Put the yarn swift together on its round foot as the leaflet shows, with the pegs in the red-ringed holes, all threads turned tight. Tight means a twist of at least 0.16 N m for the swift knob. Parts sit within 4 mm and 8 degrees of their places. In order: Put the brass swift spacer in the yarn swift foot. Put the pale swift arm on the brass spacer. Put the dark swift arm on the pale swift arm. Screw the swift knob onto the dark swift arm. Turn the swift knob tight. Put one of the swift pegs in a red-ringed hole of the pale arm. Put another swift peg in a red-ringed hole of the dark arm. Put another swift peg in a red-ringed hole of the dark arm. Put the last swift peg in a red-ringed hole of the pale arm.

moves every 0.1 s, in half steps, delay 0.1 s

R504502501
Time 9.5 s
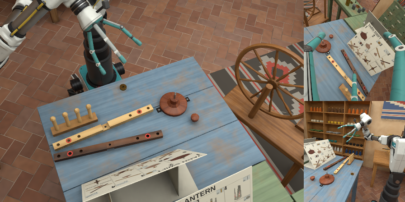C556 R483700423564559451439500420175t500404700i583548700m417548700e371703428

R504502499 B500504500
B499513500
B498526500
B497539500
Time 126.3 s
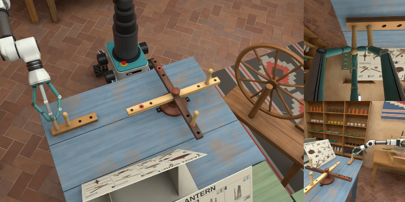C556 R412769402530564429592461504017t500484699i512507699m488507698e351707530

hold
R506492500
R506480500i483489493
R506458500
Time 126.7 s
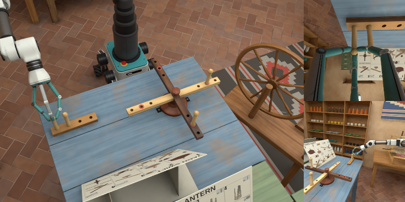C556 R412769402530564429592461504016t500485698i512507698m488507698e351707530

R504440499
R504426499501498502500
R506418500501496502500
R511404503501492502500
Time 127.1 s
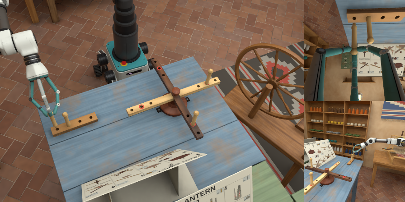C556 R412759402530564430592461505016t500485698i512507698m488507698e350705530

R517392507503486501500
R531384517503482501500
R545384527503478503500
R564392540503474503500
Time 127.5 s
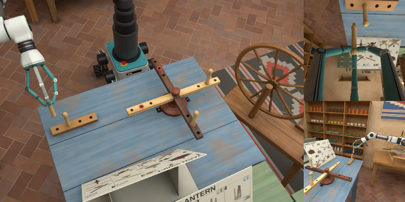C556 R415741404535565433592462511016t500485698i512507698m488507698e350703530

R577406548503472503500
R593424558504470501500
R599442562504470501500
R607458568503468501500
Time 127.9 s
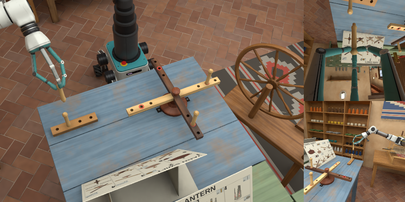C556 R428725413544567440590463525016t500485698i512507698m488507698e352703527

R609470569503466501500e501492496
R610482571502466499500
R611490573502466499500
R611500573500468500500
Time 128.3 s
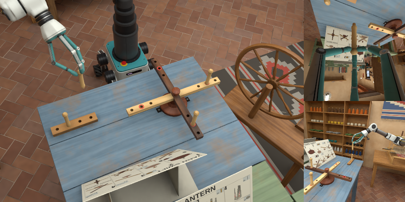C556 R446720426554567450584463541016t500485698i512507698m488507698e355703524

R612508572499468498500
R614514572499468498500
R612518572499468498500
R612522572499470498500
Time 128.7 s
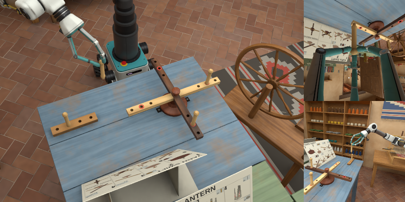C556 R465721438563567460575463555016t500485698i512507698m488507698e358705519

R612526572499472496500
R612532572499474496500
R610536571499478496500m517489493
R610538571499484498500
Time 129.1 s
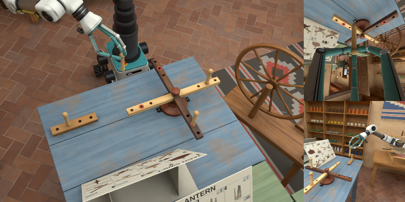C556 R483725451569565470564463567016t500485698i512507698m488507698e363709514

R609542574501488497500e524512477
R609546574
R608550572
R606554570
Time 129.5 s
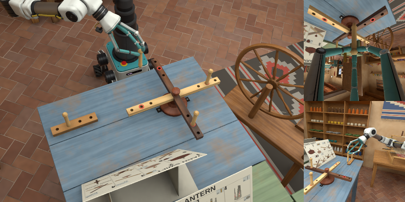C556 R501731464572565474560462571016t500484698i512507698m488507698e370712507

R602558565
R588562557
R570560546
R546552531
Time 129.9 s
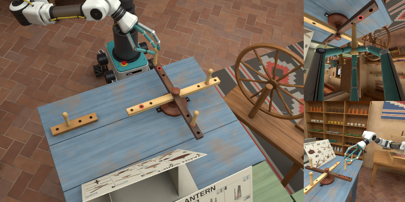C556 R517741474572564475559461571016t500484698i512507698m488507698e380717499

R527540516t500512497i484488493
hold
R504514501
hold
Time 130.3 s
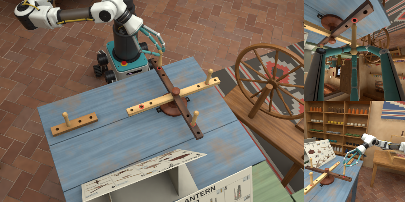C556 R521746477572564475559461571016t500484698i512506698m489506698e384720497

hold
hold
R503508501
R503514501
R503520503t500514495i483490492m515490493
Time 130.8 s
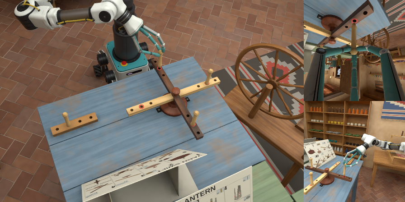C556 R521747478572564475559461571016t500483699i512506698m489506698e384720498

R503522501
R502524499
R501524497
R501522497
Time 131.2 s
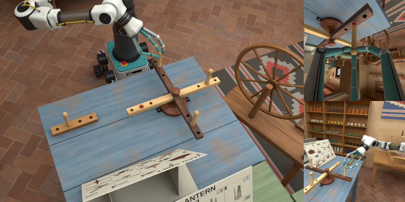C556 R521750478572564475559461571016t500484698i512506698m488506698e384722498

R501520497
R501514497
R501510497
Rt500512496i485489494m518489493
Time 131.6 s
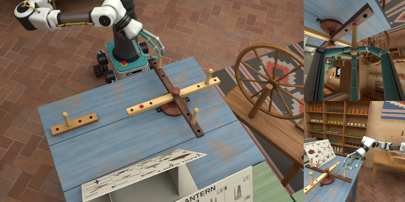C556 R521752478572564475559461571016t500484698i511507698m487507698e383723499

hold
hold
R504502499
R504496499e485484505
R504488499
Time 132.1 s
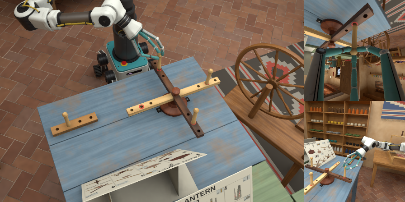C556 R521752478572564475559461571016t500484698i511507698m487506698e383723499

R504480499
R504478499
R504482499
R504490499
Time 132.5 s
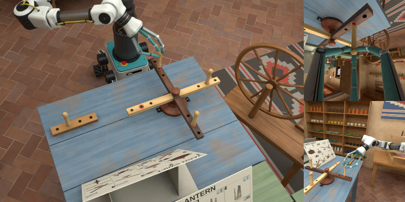C556 R521749478572564475559461571016t500484698i512506698m488506698e383721498

Rt500513496i484489493m517490493
hold
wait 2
R503506497
R505510496
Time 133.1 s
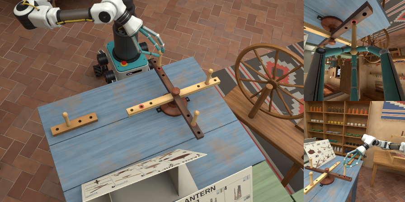C556 R521748478572564475559461571016t500484698i512506698m488506698e384720498

R505514496
R505518496
R503520497
R504522499
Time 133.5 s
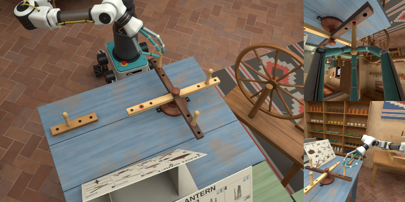C556 R521749477572564475559461571016t500484698i512506698m488506698e384721498

R502522499
R504520499
hold
R504508499
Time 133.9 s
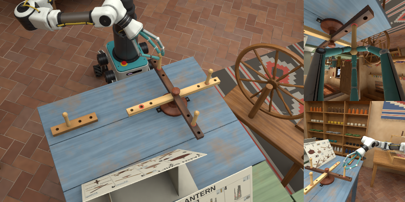C556 R521752477572564475559461571016t500484698i512506698m488506698e383722499

hold
R502504499
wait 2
Rt500507498i492494497m508495497
Rt500501500i500500501m500500501
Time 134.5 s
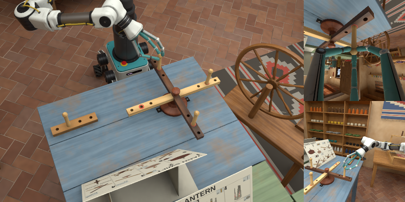C556 R521753477572564475559461571016t500484698i512506698m488506698e383722499

Rt500499500i501500500m499500500
Rt500498500i501501500m499501500
Rt500498500i501501499m499501499
Rt500498500i502501500m498501500
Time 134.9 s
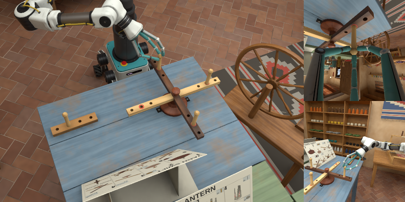C556 R521753477572564475559461571021t500481698i514507699m486508699e383722499

Rt500498500i502501500m498501500
Rt500498500i504503500m496502500
Rt500498501i504503501m496503501
Rt500498501i504502501m496502501
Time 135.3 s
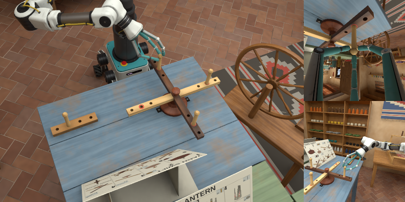C556 R521753477572564475559461571028t500479699i517510699m483510698e383722499

R500500500i502501501
R492494503i501501500m499501500
R477482506500502500500
R456468508501504502500
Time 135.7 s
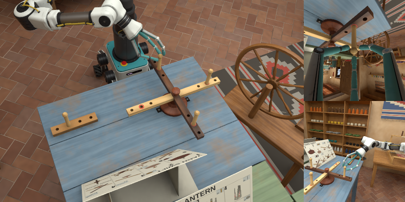C556 R520752478572564475559461571033t500477699i520511700m480511699e383722499

R431462502501510502500
R407464487501516504500
R389476470501522504500
R381486453504526505500
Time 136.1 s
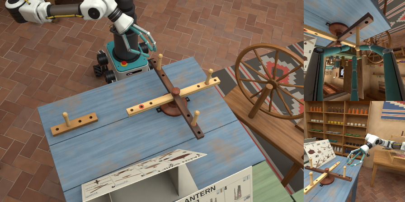C556 R508746477570565470564462567033t500477699i520512699m480512699e374717504

R381498445504528505500
R382504438504532505500
R385512433502534506500
R386514430501536504500
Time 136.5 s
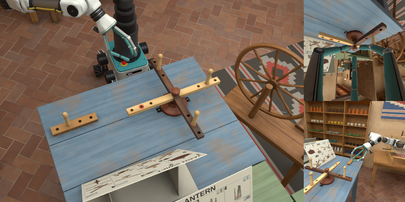C556 R487745468562567460575462554033t500477699i520512699m480512699e360711516

R389518427501536504500
R389522425501538502500
R392524422501538502500
R393526420499540503500
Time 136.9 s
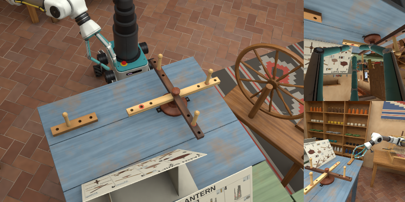C556 R467748455552569449585463537033t500477699i520512699m480512699e352705527

R395528419498538501500
R397532418496538501500
R398534416496536499500
R400536415496536499500
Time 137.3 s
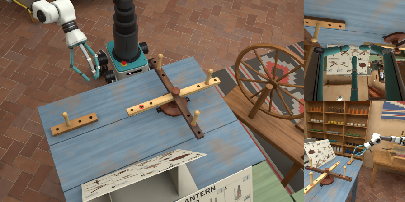C556 R448752441540568438591464518033t500477699i520512699m480512699e348701534

R403538412496534499500
R405540409496532499500
R416542412495526497500
R431542418495522497500
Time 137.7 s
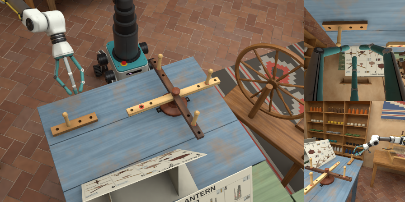C556 R431758426528566430593463502033t500477699i520512699m480512699e348700535

R450540432497516499500
R473532450498512501500
R489522468
R499512484498504501500
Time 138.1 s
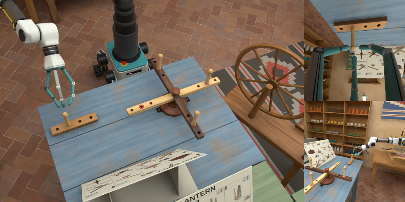C556 R422764415522565427592462494033t500477699i520512699m480512699e349703533

hold
hold
hold
R506506492
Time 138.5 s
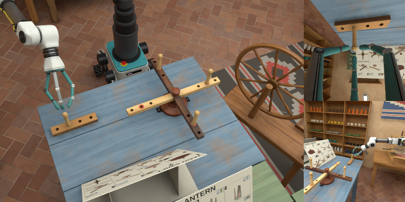C556 R421765414521564426592462493033t500477699i520512699m480512699e350704532

R508512485
R511520475
R513526470
R513526470
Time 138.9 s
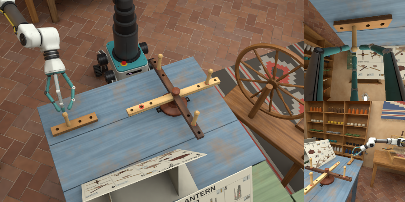C556 R422766411521564426592462493033t500477699i520512699m480512699e351705530

R511522475
R508514485
hold
hold
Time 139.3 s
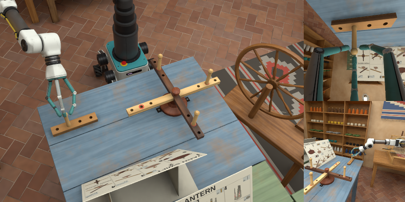C556 R423769408521564427592462493033t500477699i520512699m480512699e353709527

Rt500503500i498499500m502499500
Rt500508500i493496500m507496500
Rt500503500i498499500m502499500
Rt500505498i493496498m507496498
Rt500502500i498499500m501499500
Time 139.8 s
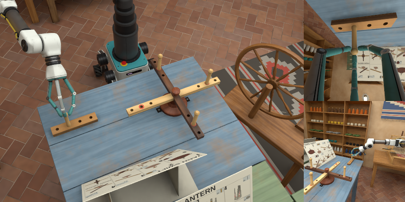C556 R423769408521564426592462493023t500482699i516509699m484509699e353709527

Rt500503501i497498501m503498501
Rt500502500i496498499m503498499
Rt500508497i488493495m512493495
Rt500514494i481489491m519489491
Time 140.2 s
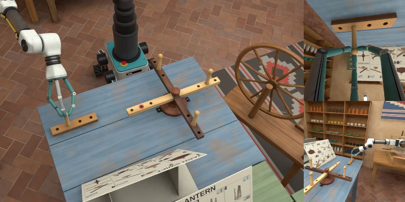C556 R423769408521564426592462493019t500484699i513508699m486508699e353709527

Rt500514494m519490492
hold
R504494499
R504482499t500512496i482489492
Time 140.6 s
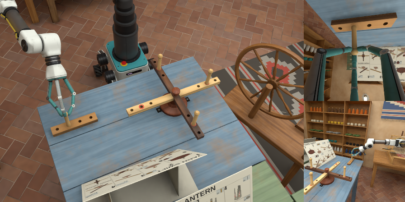C556 R423769408521564426592462493016t500486698i512508699m487507698e353709527

R506462498
R511448501
R534438506e495478504
R558436510
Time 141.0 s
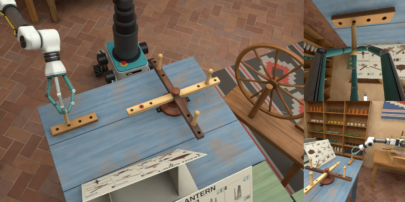C556 R424763408521564426592462493016t500486698i512507699m487507698e353708527

R589438515
R607446519501498502500
R621454523501492502500
R626460524503484501500
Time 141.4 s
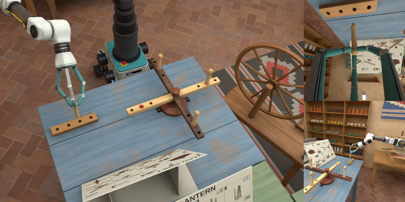C556 R438752411522564427592462494016t500486698i512507699m487507698e356708522

R628466523503478501500
R628470523503472501500
R628478523502468499500
R628480523500466500500e537504465
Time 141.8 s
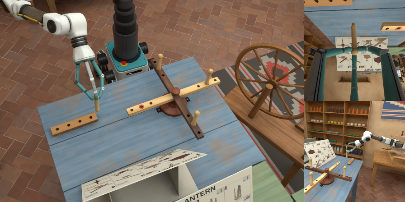C556 R459747415530566431593463505016t500486698i512507699m487507698e364711512

R628484523499466498500
R630488522499468498500
R628496523499470498500
R623502522499472498500
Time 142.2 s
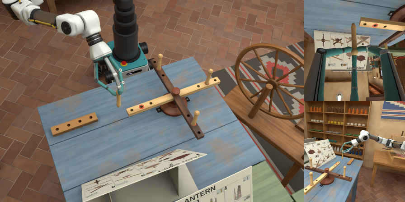C556 R481744419543565438590462522016t500486698i512507699m487507698e373713504

R609508518497476499500
R589514515497482499500
R560520510
R534524506500494500500m519491492
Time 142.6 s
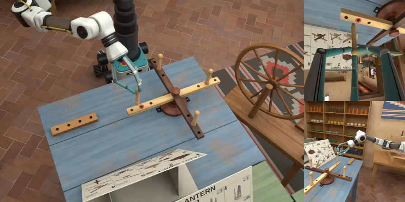C556 R499744423551564443586462534016t500486698i512507699m487507698e383717498

hold
hold
hold
hold
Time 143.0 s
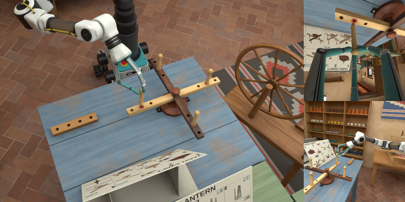C556 R501747423552564444585462536016t500486698i513507699m488508698e385718497

R503506497501500497500
R503510497503500497500
R501512496506500494500
R501514496506500494500
R501518496e479496513
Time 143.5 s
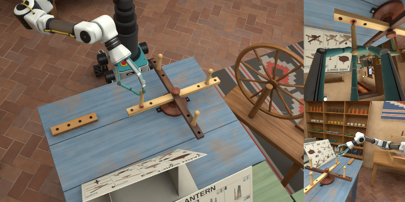C556 R501748423554564445584459535016t500486698i513507699m488508698e385719497

R501522497
R504522499
R504524501
R504522499
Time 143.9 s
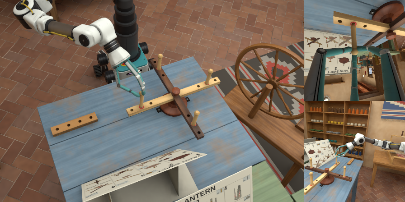C556 R501751423555564446584458534016t500486698i513507699m488508698e384719498

R504520499t500511497i481490492
hold
R502508499
hold
